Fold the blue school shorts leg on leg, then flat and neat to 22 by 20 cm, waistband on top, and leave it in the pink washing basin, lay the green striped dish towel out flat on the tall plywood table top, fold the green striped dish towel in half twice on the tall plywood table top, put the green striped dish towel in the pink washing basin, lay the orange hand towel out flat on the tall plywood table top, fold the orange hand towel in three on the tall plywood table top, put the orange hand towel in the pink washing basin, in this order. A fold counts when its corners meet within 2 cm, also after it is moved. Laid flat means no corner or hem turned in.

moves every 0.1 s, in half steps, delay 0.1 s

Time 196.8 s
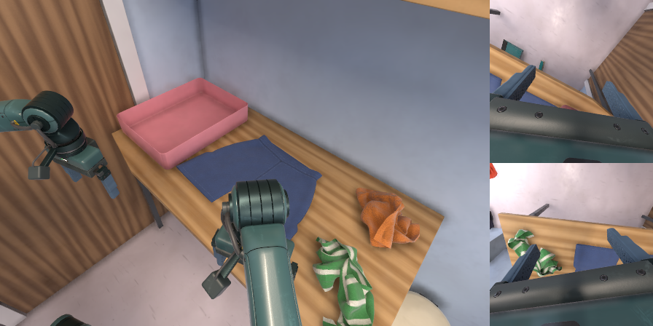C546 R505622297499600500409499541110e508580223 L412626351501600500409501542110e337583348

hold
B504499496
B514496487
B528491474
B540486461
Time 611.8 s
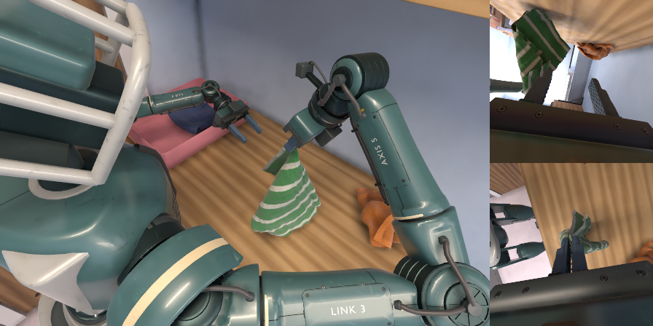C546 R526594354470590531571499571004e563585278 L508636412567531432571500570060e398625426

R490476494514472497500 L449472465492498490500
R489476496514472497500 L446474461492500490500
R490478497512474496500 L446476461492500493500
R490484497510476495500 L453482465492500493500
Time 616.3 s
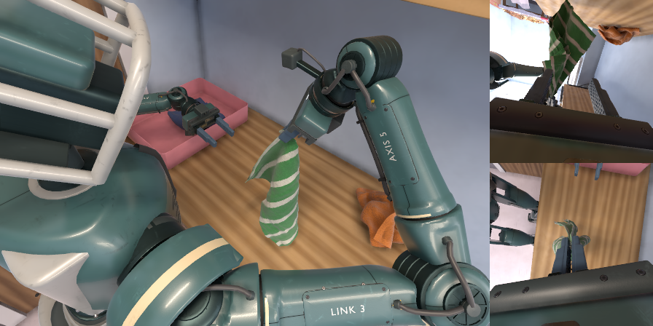C546 R522586352465587535543482589004e563586280 L488627398570517431570500571060e375623422

R495506504490510494500
R494508506486512492500
R494510506485514491500
R494510506484516488500e495466513
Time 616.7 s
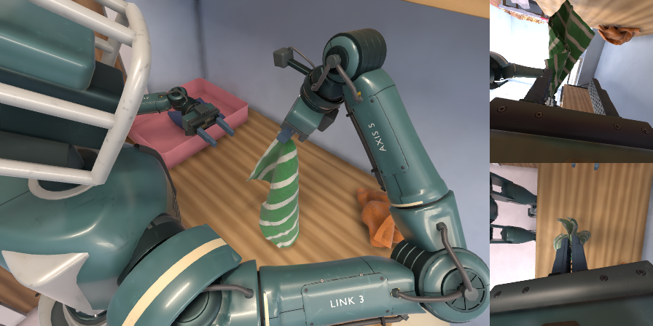C546 R521588353473592529549488586004e562582284 L488627398570517431570500571060e375623422

R494510506484518488500e491454511
R494508506484518488500e489452510
R494510506483518490500e488454512
R494510506483516490500e486452512
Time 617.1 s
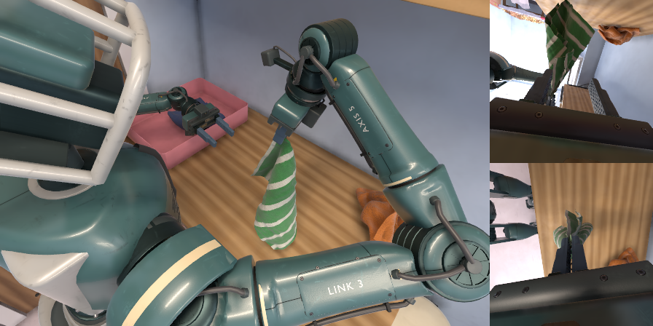C546 R520590355484597520559493580004e560573286 L488627398570517431570500571060e375623422

R494510506483516490500e484454516
R494510506484516488500e485466521
R494510506486516489500e484468523
R494508506486516492500e483464518
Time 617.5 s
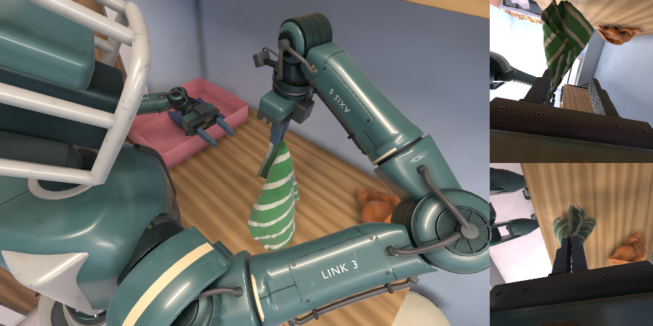C546 R518592356494599509568498574004e556564290 L488627398570517431570500571060e375623422

R495506504488512493500e484466511
R496504502491508495500
R499502502
hold
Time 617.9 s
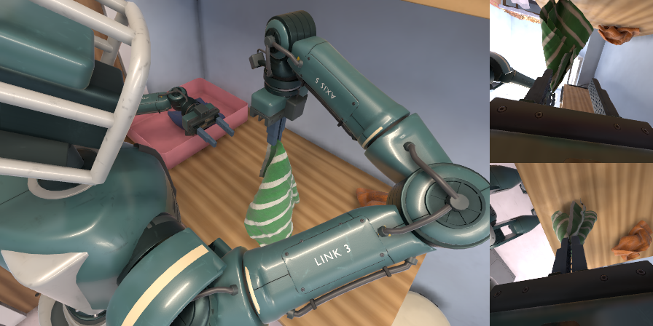C546 R518593357498600503572500569004e554560292 L488627398570517431570500571060e375622422

hold
hold
hold
hold
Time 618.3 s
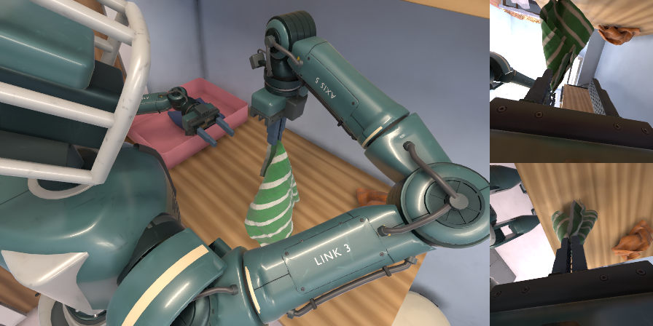C546 R518593357497600503572500569004e554560292 L488627398570517431570500571060e375622422

hold
hold
hold
hold
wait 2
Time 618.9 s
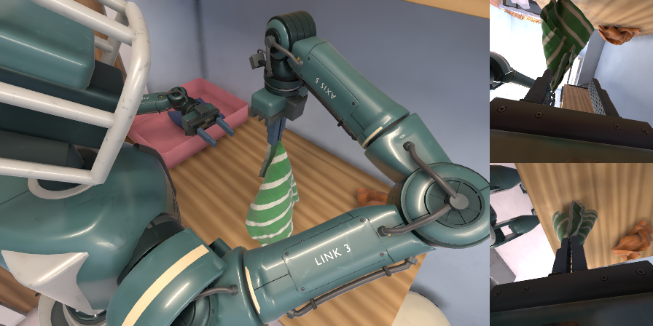C546 R518593357497600503572500569004e554560292 L488627398570517431570500571060e375622422

hold
hold
hold
L507502492495498504500
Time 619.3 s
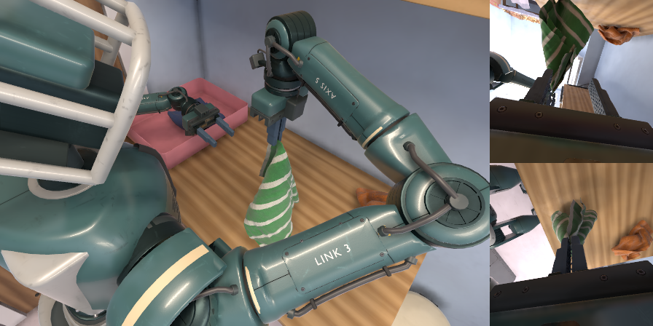C546 R518593357497600503572500569004e554560292 L488627398570517431570500571060e375622422

L514504485490496508504
L523506474486492515500
L531510467480488521503
L536510463478488524500
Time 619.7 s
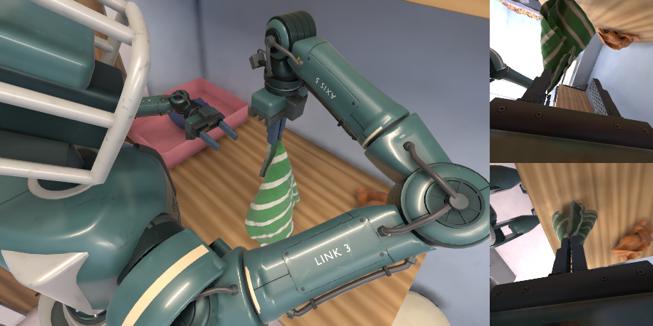C546 R518593357497600503572500569004e554560292 L492629393572518433565515574067e378623422

L536512463478488524500
L535510465478488524500
L534512462477488523505
L534512462477488523500
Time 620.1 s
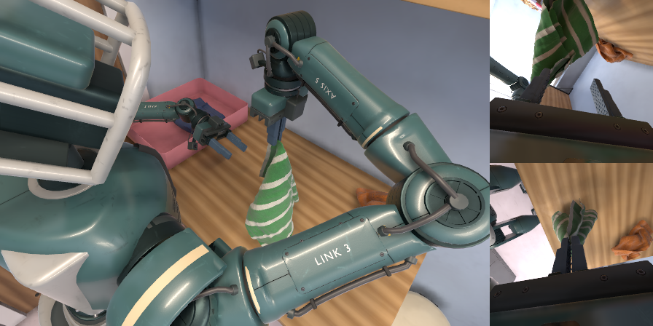C546 R518593357497600503572500569004e554560292 L500631385574520436554538575072e384623424

L534512462478488524500
L535510465478488524500
L533510464478488524503
L526508472481490519500
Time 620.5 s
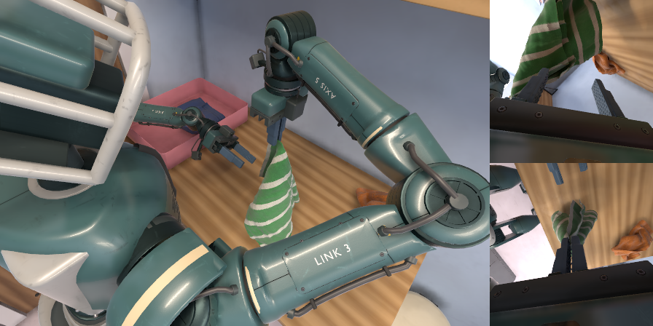C546 R518593357498600503572500569004e554560292 L508633377576523439539558571075e392621427

L519506481487494513500
L508504491
L502502497499498502500
hold
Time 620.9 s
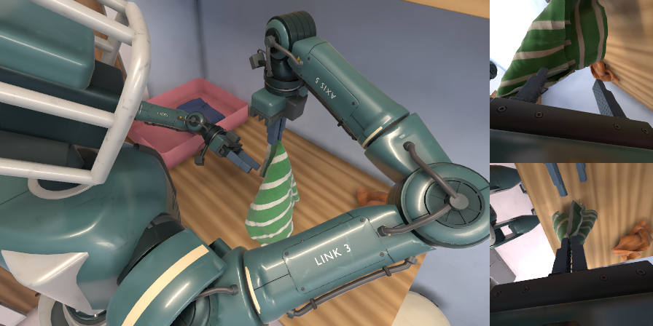C546 R518593357497600503572500569004e554560292 L510634374576525440534565569075e396620428

hold
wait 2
L501500503
hold
L502500501
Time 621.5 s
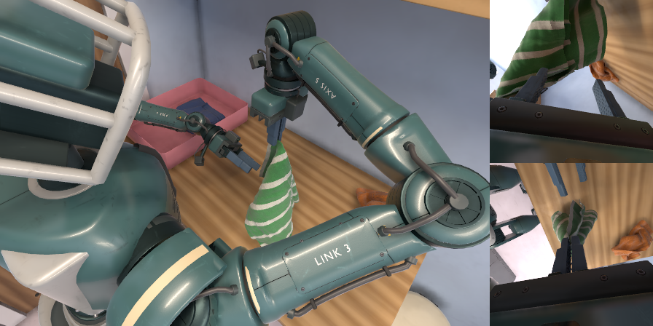C546 R518593357497600503572500569004e554560292 L510634375576525440533564569075e395620428

hold
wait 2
L505500491501504498497
L512502484504508498491
L518504478505512496500
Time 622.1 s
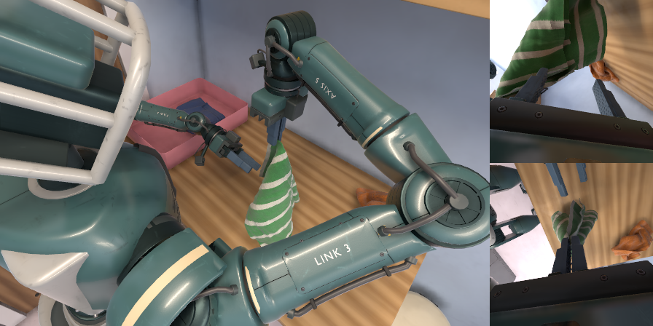C546 R518593357497600503572500569004e554560292 L511634374575524439535564568070e398621428

L521506477508514495494
L522506476509516493500
L522506476507514492496
L519506476506512494500
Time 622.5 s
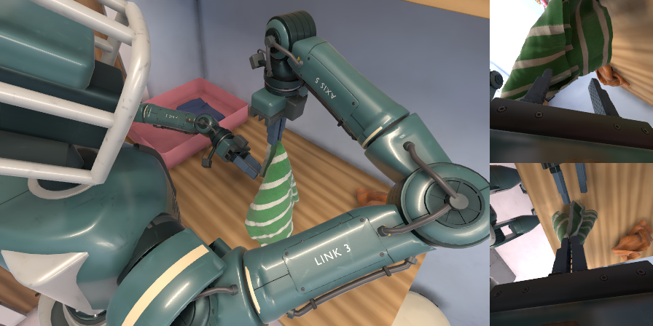C546 R518593357497600503572500569004e554560292 L515636369569525432545559568056e405624427

L514504480505510496500
hold
L502500497
hold
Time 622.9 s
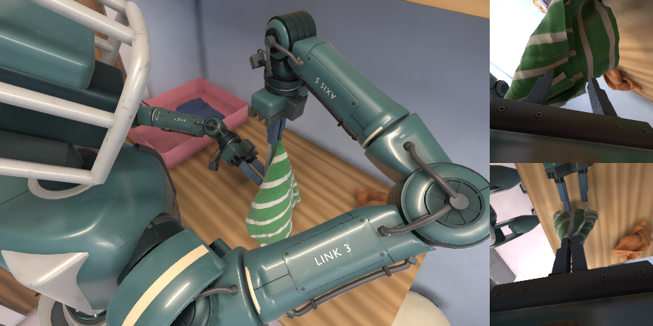C546 R518593357497600503572500569004e554560292 L518636365566525429550556566056e409625426

hold
hold
hold
hold
L500498500500500500495
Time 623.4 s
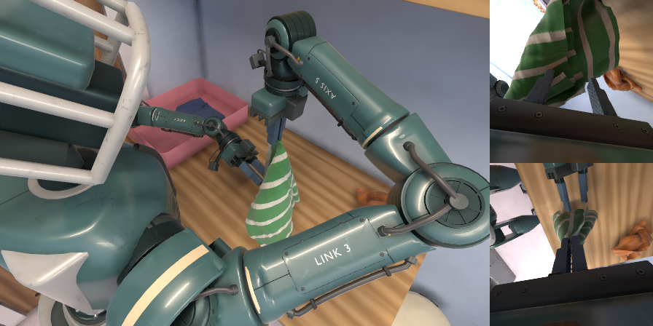C546 R518593357497600503572500569004e554560292 L518636365566525429550556566056e409625426

L498498499500500500489
L499498497
L499498497500500500490
L498496496500500500490
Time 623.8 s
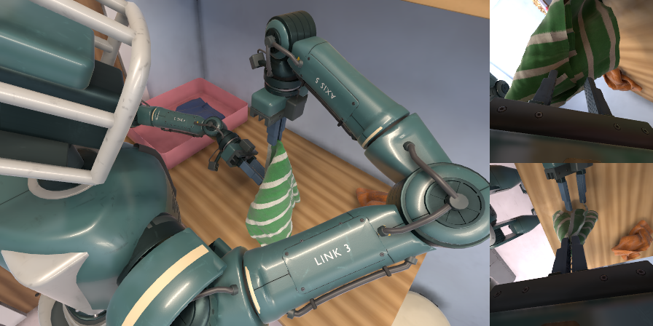C546 R518593357497600503572500569004e554560292 L518636365566525429550556566036e409625426

L497498498500500500496
L497498498
L499498497500500500493
L499496497
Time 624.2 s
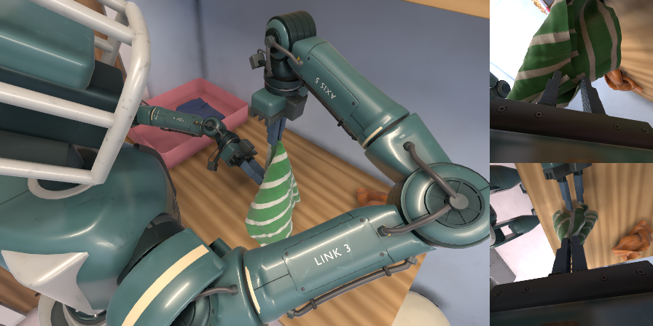C546 R518593357497600503572500569004e554560292 L517635364566525429550556566025e409625426

L499496497500500500495
L498498496
hold
L498500499
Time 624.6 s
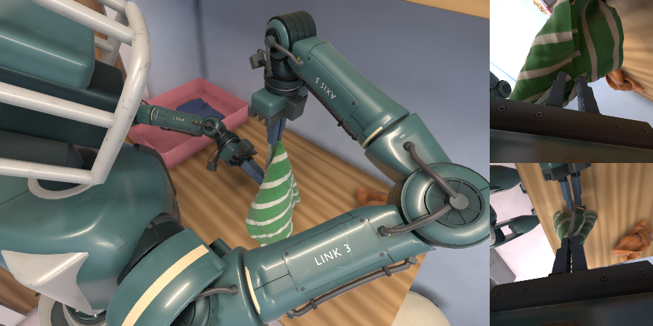C546 R518593357497600503572500569004e554560292 L517635364566525429550556566020e409624426

hold
hold
L500500500500500500503
L500500500500500500513
L497498505
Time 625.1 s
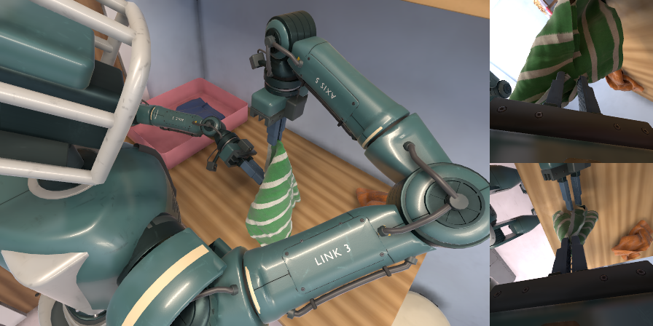C546 R518593357497600503572500569004e554560292 L517635364566525429550556566031e408624426

L493498508500500500512
L491498511
L491498511500500500512
L493498512
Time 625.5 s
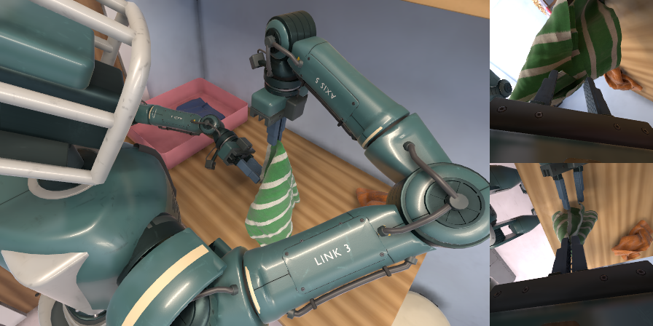C546 R518593357497600503572500569004e554560292 L515634366566525429550556566052e406624427

L494498510500500500513
L493498512
L491498511500500500513
L491498511
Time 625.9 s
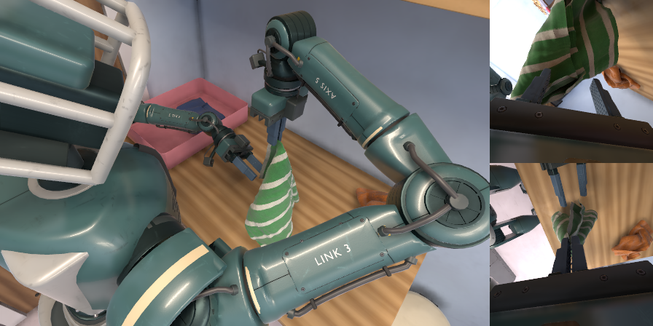C546 R518593357497600503572500569004e554560292 L513634368566525430550556567074e404624427

L492498509500500500512
L492498509
L492498509
L496500507
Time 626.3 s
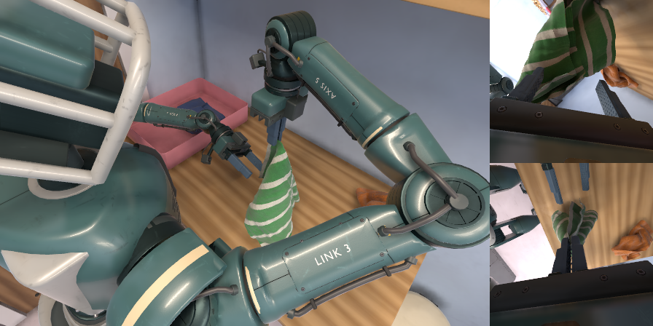C546 R518593357497600503572500569004e554560292 L512633370566525430550556567086e402623427

hold
hold
hold
hold
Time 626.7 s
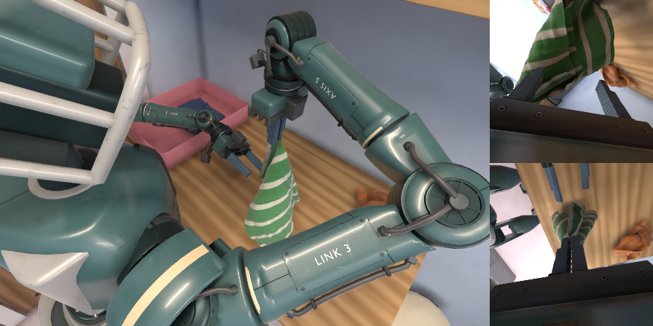C546 R518593357497600503572500569004e554560292 L512633371566525429550556566086e402623427

hold
hold
hold
hold
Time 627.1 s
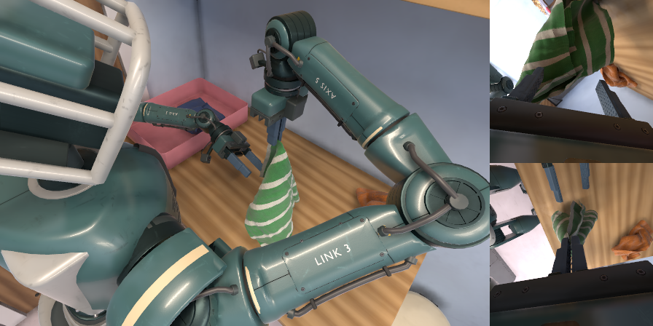C546 R518593357497600503572500569004e554560292 L512633371566525430550556566086e402623427

hold
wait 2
L503502495
L509504489
L512506484501500498500
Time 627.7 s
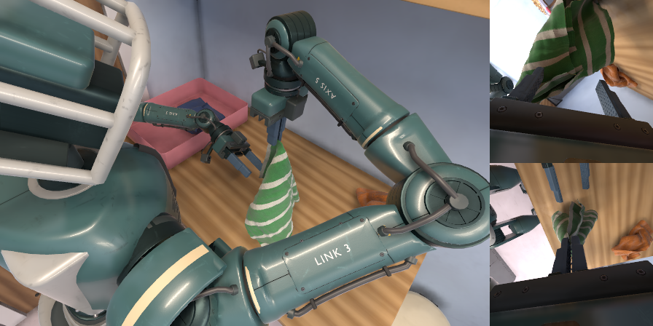C546 R518593357497600503572500569004e554560292 L512634370566525429550556566086e403624427

L514508480
L517508480
L517508480
L513508482
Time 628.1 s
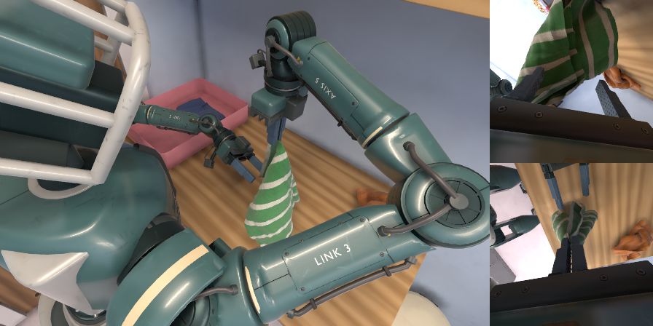C546 R518593357497600503572500569004e554560292 L515635366567525430550555567086e407625426

L510506487
L507502492
hold
hold
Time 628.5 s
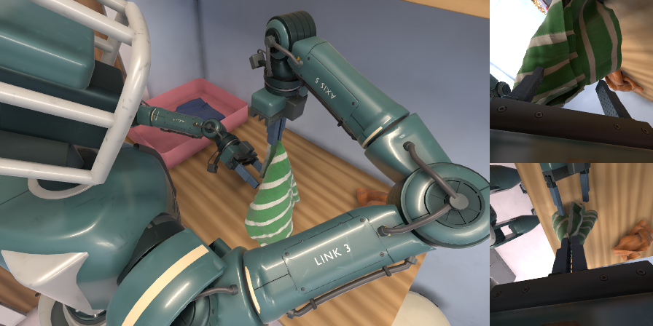C546 R518593357497600503572500569004e554560292 L517636363567525430550555567086e409625426

hold
L501500503
L502500504500500500492
L502500504
L503500502500502500486
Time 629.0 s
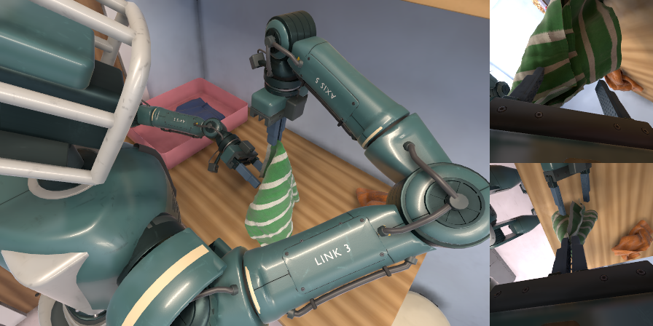C546 R518593357497600503572500569004e554560292 L518636364567525430550555567078e409625426

L503500502
L503500502500500500492
hold
L501502503
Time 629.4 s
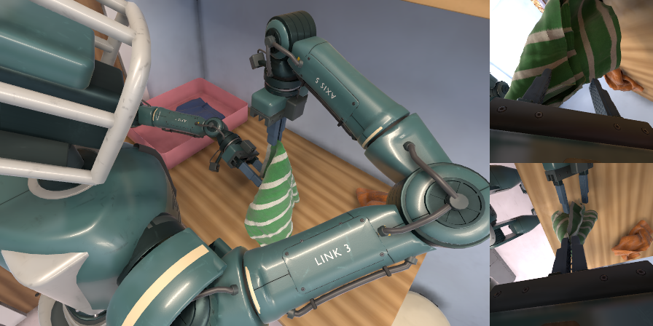C546 R518593357497600503572500569004e554560292 L518636364566525429550555567063e410625426

L501502503500500500492
L502500501
L501498498500500500492
L498498496
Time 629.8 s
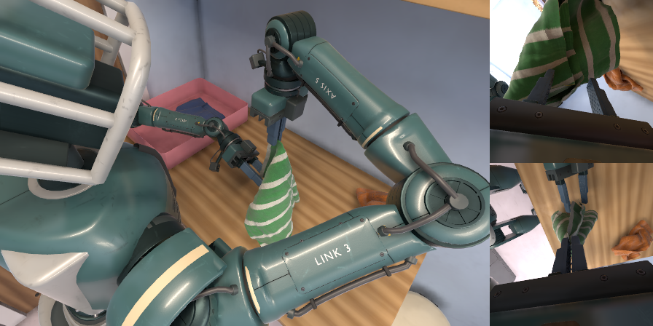C546 R518593357497600503572500569004e554560292 L518636365566525429550555567047e410625426

L496498495500500500492
L498496496
L498496496500500500490
L496496495500500500490
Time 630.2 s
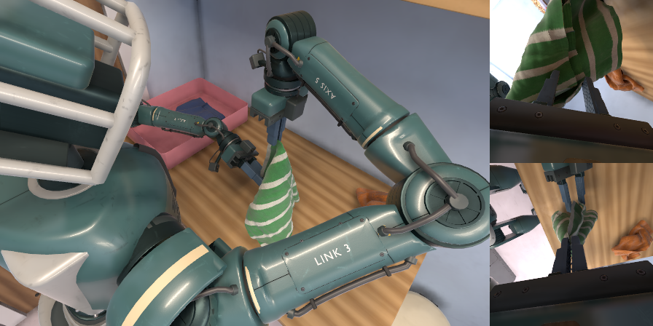C546 R518593357497600503572500569004e554560292 L518636364566525429550555567030e410624426

L495498497500500500494
L497498498
L498496496500500500494
L498496496
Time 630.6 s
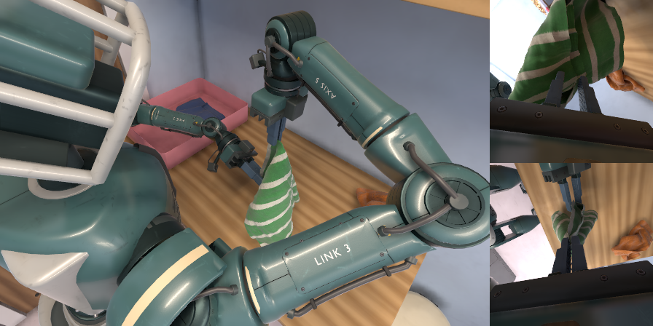C546 R518593357497600503572500569004e554560292 L517635363566525429550555567018e409624427

L498498496
hold
hold
L500498500500500500494
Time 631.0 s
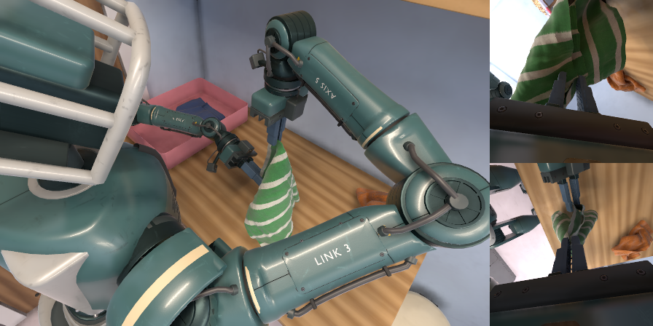C546 R518593357497600503572500569004e554560292 L517635363566525429550555567018e409624427

hold
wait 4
L500500500500500500503
L501500498500500500494
L500500496500500500493
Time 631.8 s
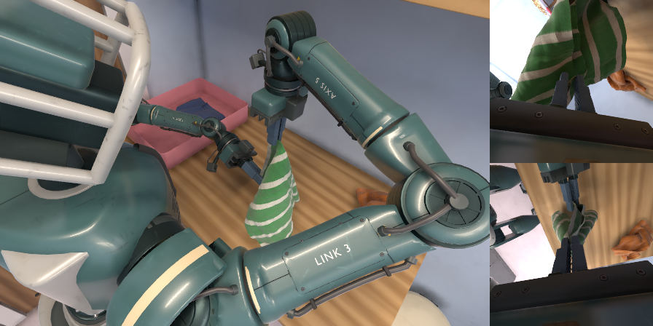C546 R518593357497600503572500569004e554560292 L517634363566525429550555567015e409623427

L500498496500500500493
L499498497
L499500497500500500495
hold
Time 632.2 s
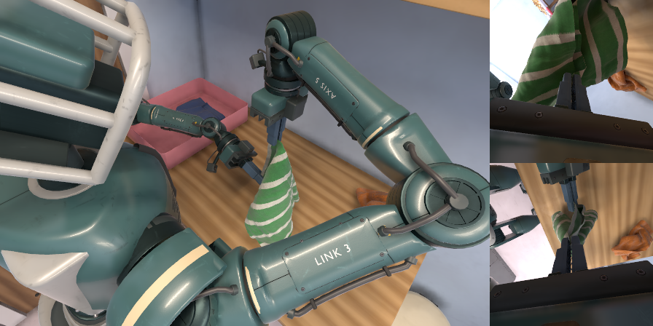C546 R518593357497600503572500569004e554560292 L517634362566525429550555567004e409623427

L500500500
hold
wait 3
L497500501505502499500
R501500498502500501500 L495500504508502498500
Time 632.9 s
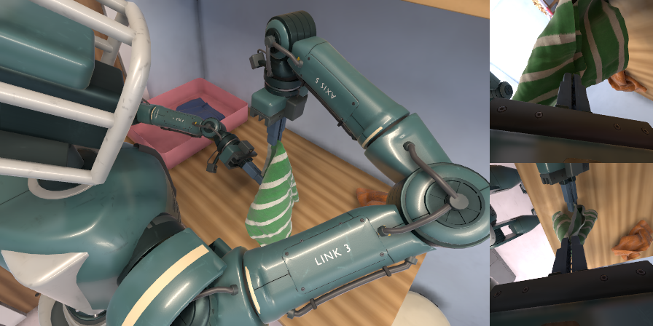C546 R518593357497600503572500569004e554560292 L517634362566526429551554567003e409623427

R501502498506500501500 L491498507514504497500
R501502498508500502500 L489498507519506495500
R503500499509498505500e506504478 L488496509526508495500
R504500498510498506500 L486494512531508495500
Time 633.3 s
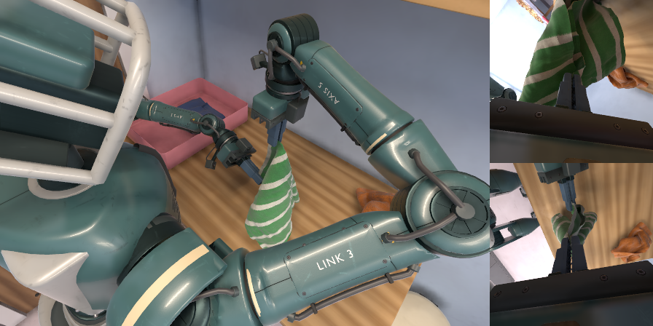C546 R518594356495600508572498570004e555561289 L514634363564533431555543572003e409619429

R504502498513498505500 L482492515535510493500
R504502498513498505500 L481490516536512491500
R504502500513498505500 L480488518536510491500
R504502500513498505500 L479486520537510492500
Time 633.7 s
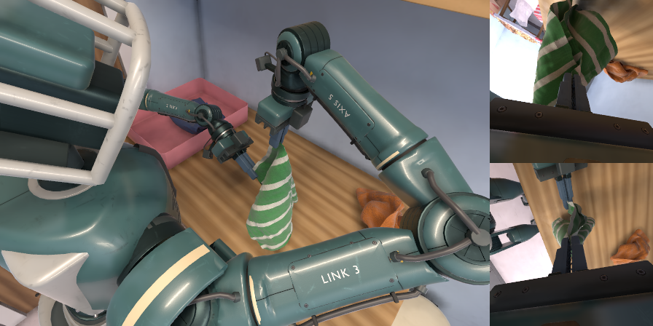C546 R519594356491598517571494570004e557564284 L510632367562546436562520575003e407611431

R504502498513496505500 L479484520536510494500
R505502499513498505500 L480482521536512494500
R505502499515498507500 L480482521535510496500
R505504499516496508500 L479480520535508500500
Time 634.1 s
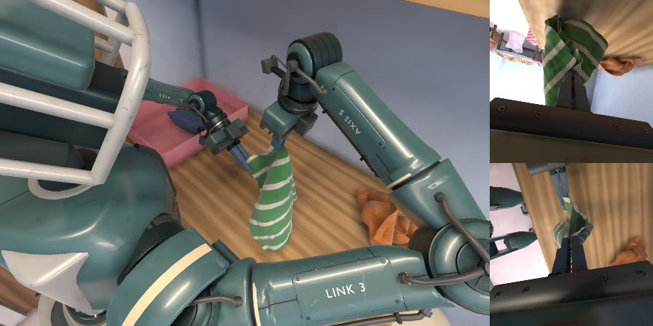C546 R520594356487595527570490571004e559567278 L506628371560559446568497573003e405603433

R505504499519496511500 L477476523534502509500
R504504500523496512500 L477470526533498515500
R505506499525496513500 L478464529533494520500
R505504499525496513500 L478462529533494520500
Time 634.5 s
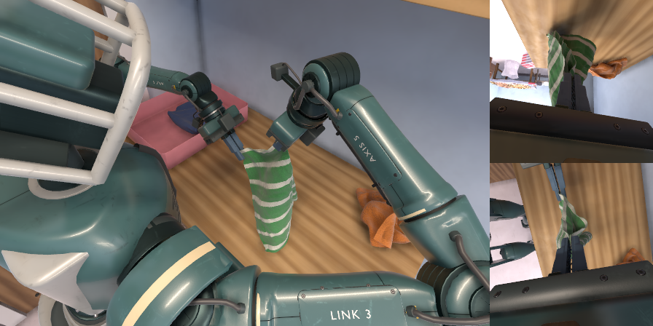C546 R521595356479589541569484571004e561574269 L501622376554576463569486571003e407592434

R504502500525494513500 L482458526534494521500
R503502502523494512500 L484458523532494521500
R503502502521494512500 L488456521530494520500e531416484
R502500504519496511500 L490454517530494520500e517380471
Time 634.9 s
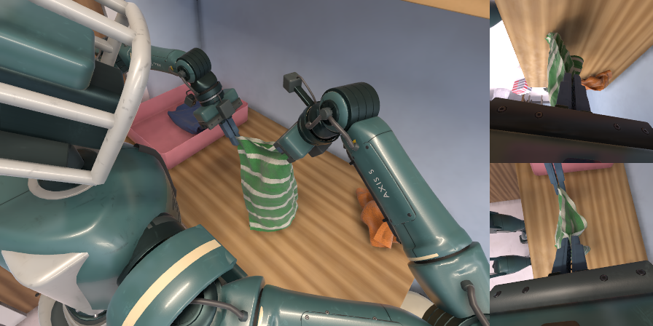C546 R522596356469578555568478570004e560581260 L497613381542589484568480570003e413577432

R501500503517496510500 L491454515529492517500e513372459
R502500501515494509500 L492456514526492515500e510396457
R502500504514496508500 L494460510522494513500e512422461
R502500504513498505500 L496466507518496513500e515446467
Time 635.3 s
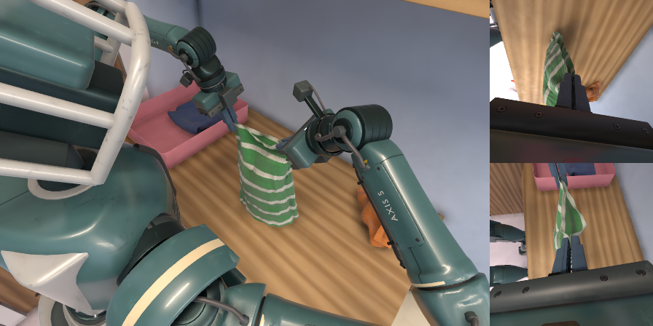C546 R523596356463569562568474569004e560585254 L496604384532595504568474569003e415555423

R500498500510498503500 L497474505514496508500
R500500500505498503500 L500482504510496506500
hold
hold
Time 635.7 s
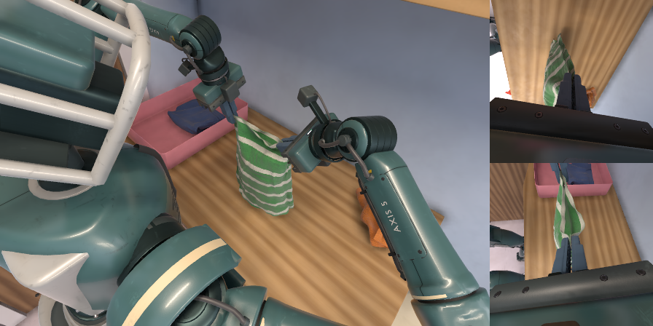C546 R523596357461565565567473569004e559587252 L495600385526596512567473569003e418550420

L500500500
hold
hold
hold
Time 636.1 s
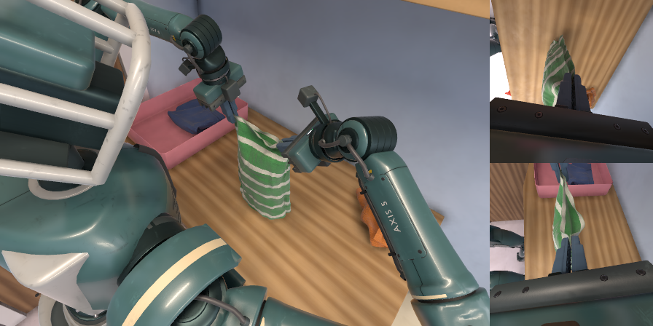C546 R523596357461565565568473569004e559587252 L495600385526596512567473569003e418550420

hold
hold
hold
hold
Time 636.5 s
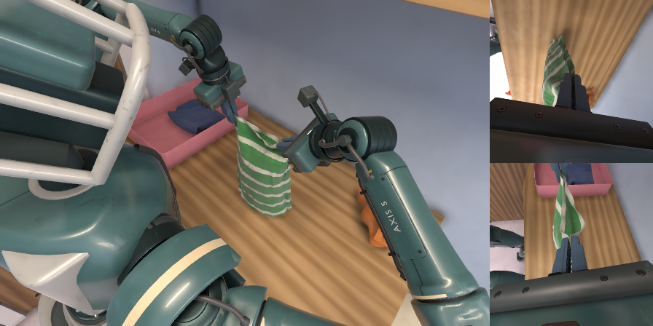C546 R523596357461565565567473569004e559587252 L495600385527596512567473569003e418550420

hold
hold
hold
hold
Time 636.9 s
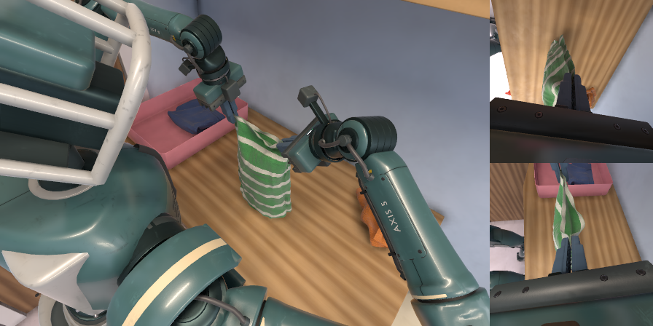C546 R523596357461565565567473569004e559587252 L495600385527596512567473569003e418550420

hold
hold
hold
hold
